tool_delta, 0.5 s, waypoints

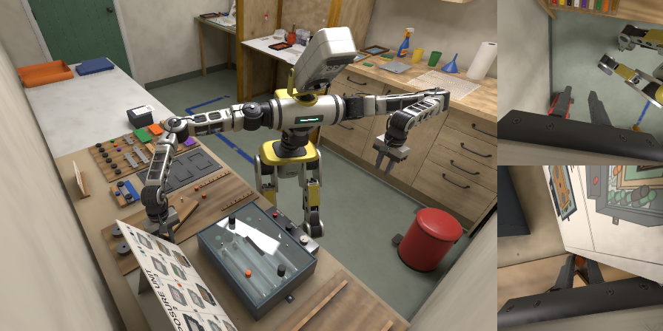R -278 862 609, 10 99 -14, -78 0 -62, 22. L 513 686 819, 0 100 0, -53 0 85, 32. Base. Camera 888, 1 64 77, 100 -1 0

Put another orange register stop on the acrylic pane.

R500500500500500500494 L500500500 B500500500
